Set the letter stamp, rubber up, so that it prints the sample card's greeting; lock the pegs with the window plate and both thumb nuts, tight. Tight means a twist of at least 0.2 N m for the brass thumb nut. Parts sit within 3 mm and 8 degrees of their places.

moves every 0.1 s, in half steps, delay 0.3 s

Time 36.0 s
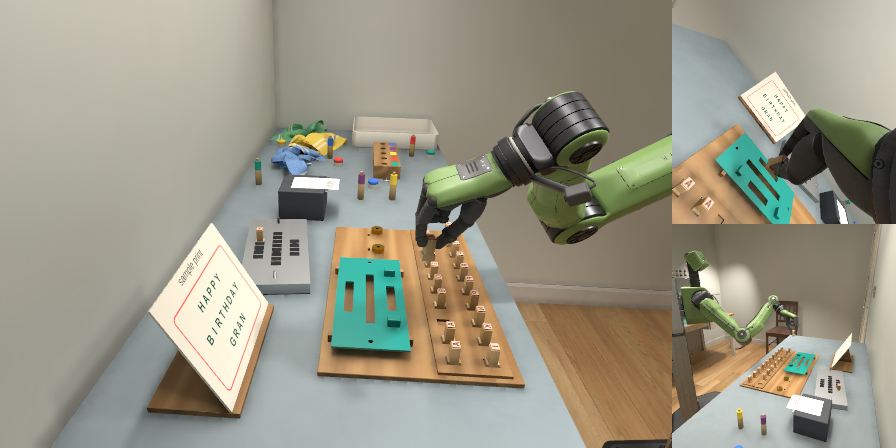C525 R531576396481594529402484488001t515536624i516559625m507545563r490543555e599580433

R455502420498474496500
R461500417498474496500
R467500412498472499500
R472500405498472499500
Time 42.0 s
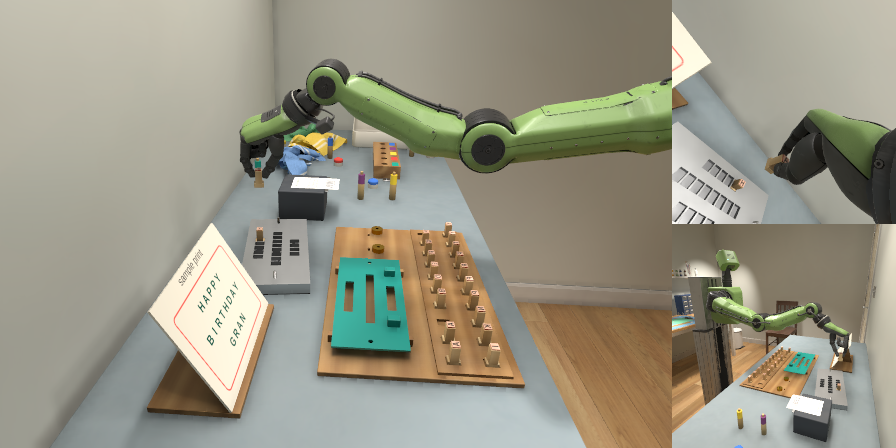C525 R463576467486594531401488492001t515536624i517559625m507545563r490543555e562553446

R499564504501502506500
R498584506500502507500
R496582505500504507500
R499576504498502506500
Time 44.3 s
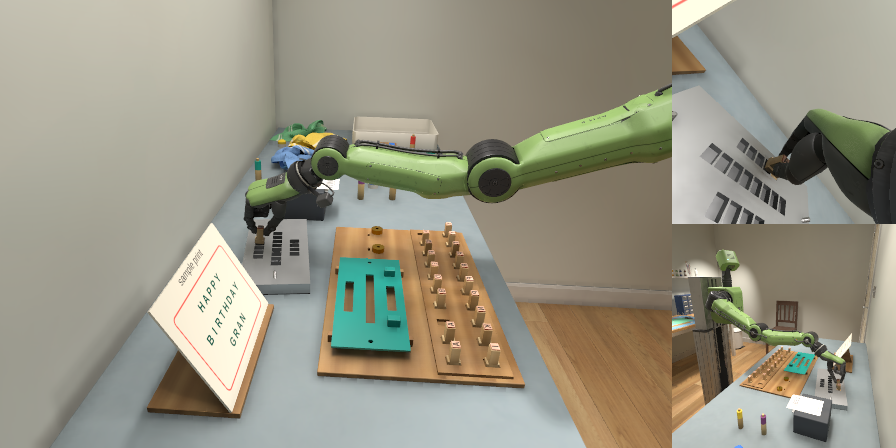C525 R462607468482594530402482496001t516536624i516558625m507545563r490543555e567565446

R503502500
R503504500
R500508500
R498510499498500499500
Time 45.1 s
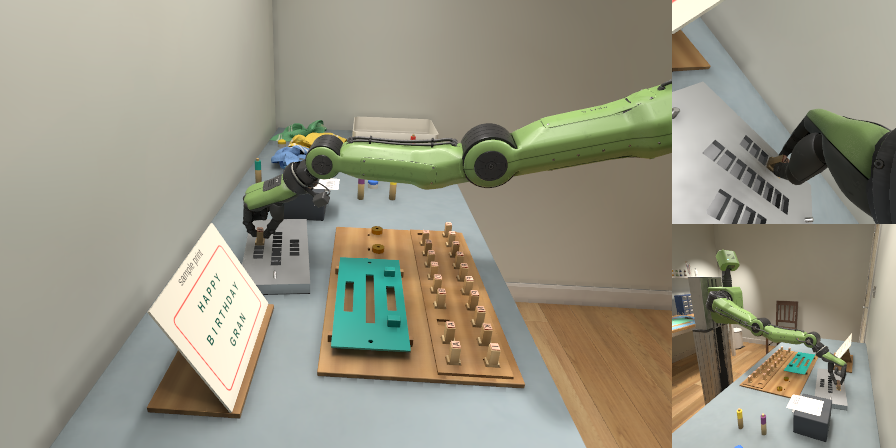C525 R462609468486595529401487495001t516536624i516559625m507545563r490543555e564558446

hold
Rt501510497i502489496
R499500502t500503499i500496499
Rt500499500i500501500
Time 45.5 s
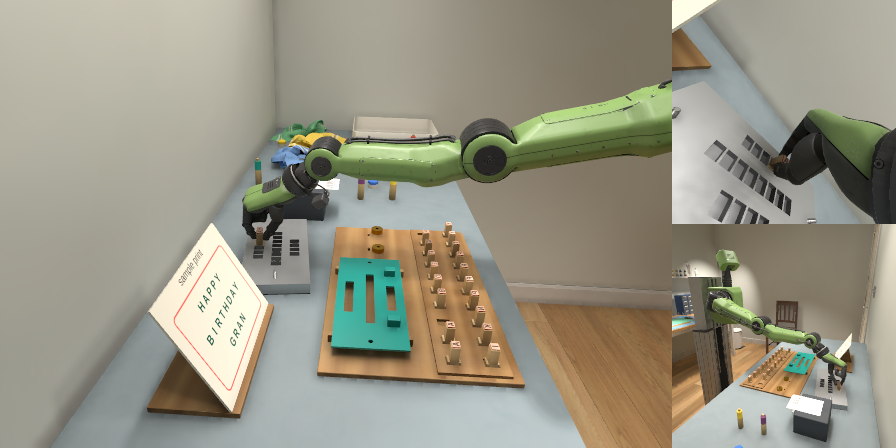C525 R462610468486595529401487495001t516536624i516559625m507545563r490543555e564557445

R500496500t500498500i500502500
R500482500t500497500i500503500
R500466500t500496500i499504500
R504448501498504499500t500496500i499504500m500499505r500498504
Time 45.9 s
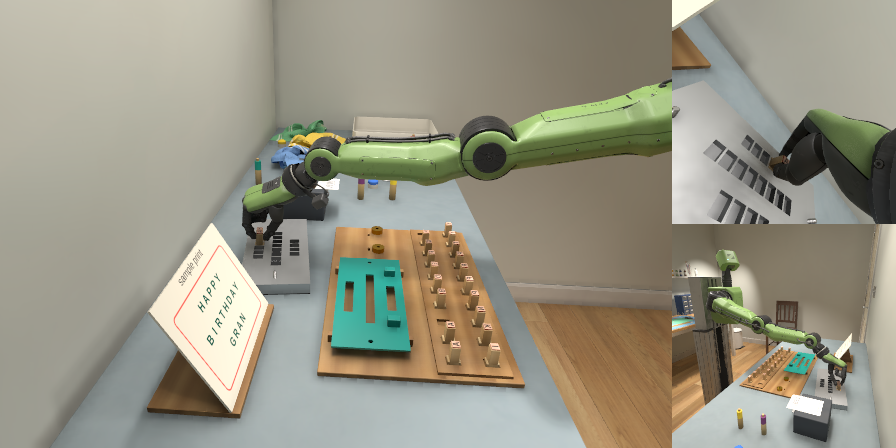C525 R461610468486595529401487494003t515534624i516559625m507545563r490543555e563556445

R513440503496508499500t500497500m500499504r500497506
R527446511496512499500m499499507r500497507
R542462515497514498500r500499506
R555474520497516498500m500501504r500500504
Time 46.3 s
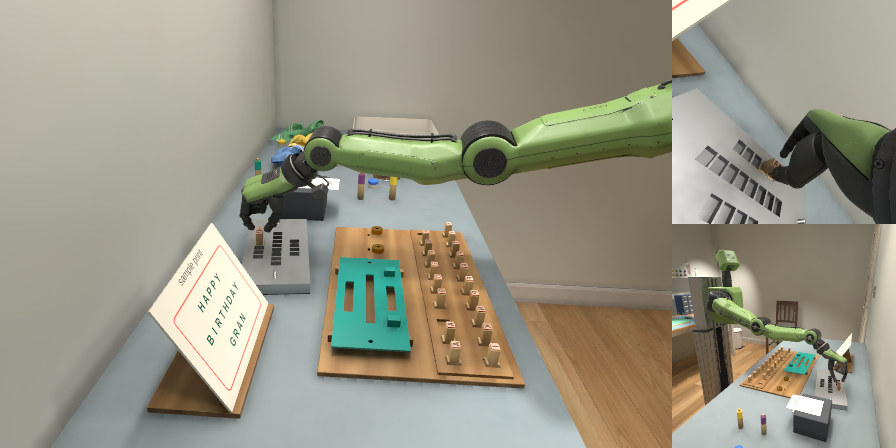C525 R462604468487595529401487496009t515530624i515564625m507545564r490543556e564558446

R567480521497518498500m500500502
R579488525495520496500m500500502r500500501
R589494528496522495500m500500502r500500501
R597498532498524496500m500500502
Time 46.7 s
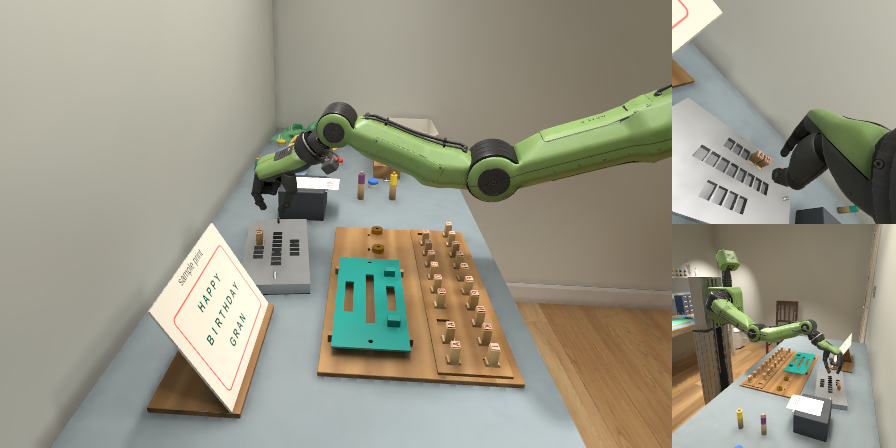C525 R470595471490596527401488505011t515529624i515565625m506544571r490540565e569568449

R603500534498526496500m500500502
R604500535499528494500
R603500534500528493500
R603502534502528494500
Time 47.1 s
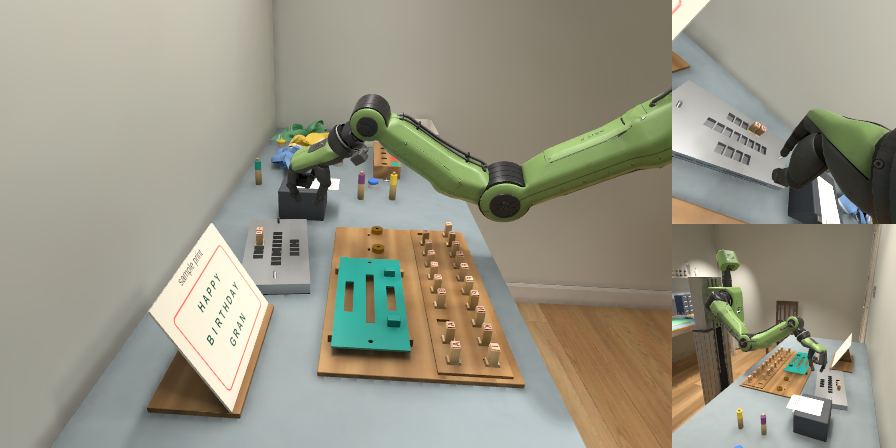C525 R488593476495597526403490521011t515529624i515565625m507543573r490540566e579581456

R604502535505528494500
R602502535506526492500
R597500535507526490500
R588500530507524490500
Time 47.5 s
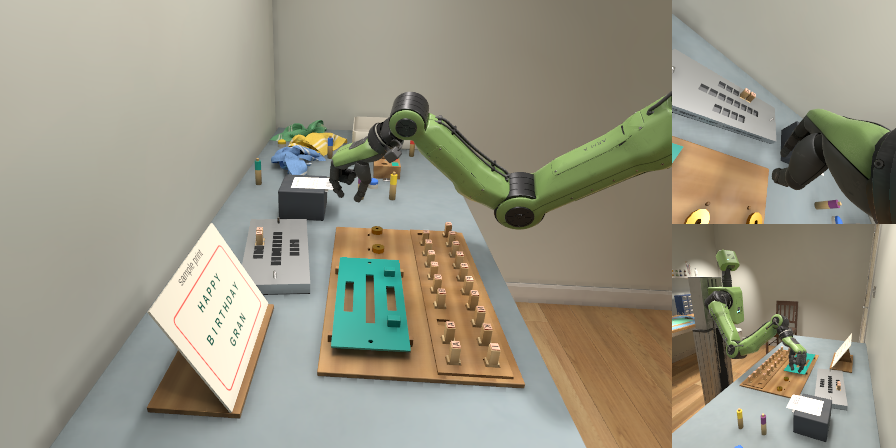C525 R510593483503596526408492540011t515529624i515565625m507543574r490540566e592588466

R576500526507522490500
R545500517
R517500508
hold
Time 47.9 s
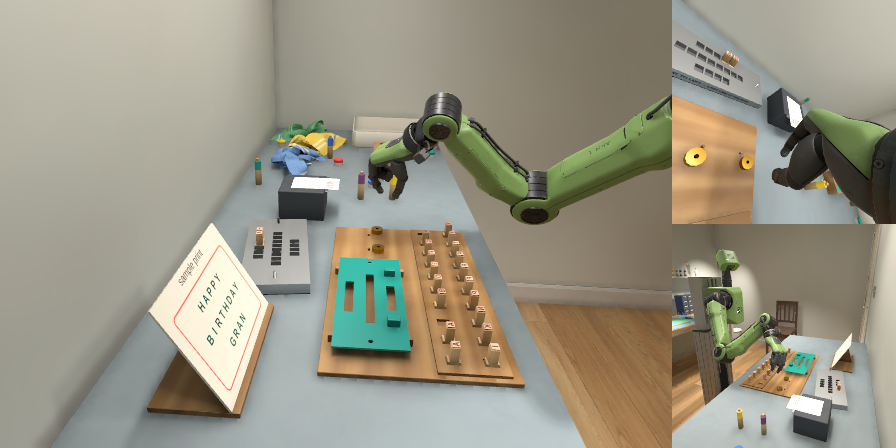C525 R531593490513595529417494555011t515529624i515565625m507543574r490540566e604590476

hold
hold
R500500500500502500500
R499500502
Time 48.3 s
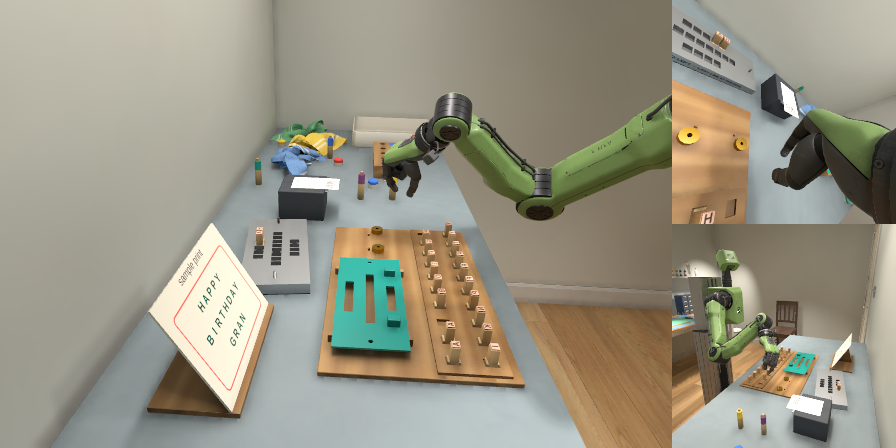C525 R537593491517594531420495559011t515529624i515565625m507543574r490540566e607590479

hold
R500500500
hold
hold
